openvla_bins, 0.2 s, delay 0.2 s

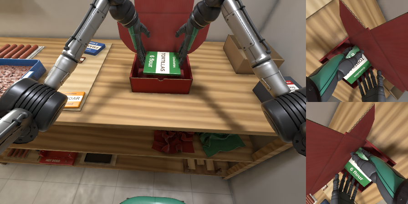R 48 -235 526, -89 7 46, 45 34 83, 51, tips 69 88 87, 34 146 93, 5 160 92, -24 152 87, -49 124 82. L 25 -232 524, 91 16 37, 40 -31 -86, 49, tips 69 -88 87, 34 -146 93, 5 -157 97, -22 -148 94, -49 -124 82. Base. Head 3 43. Camera 1287, -1 -64 -77

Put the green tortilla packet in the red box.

128 142 145 128 128 128 94 128 128 128 128 128 128 128 128 128 128 128 128 128 128 128 128 142 145 128 128 128 132 128 128 128 128 128 128 129 126 126 128 128 128 128 128 128 128 128 128 128 128
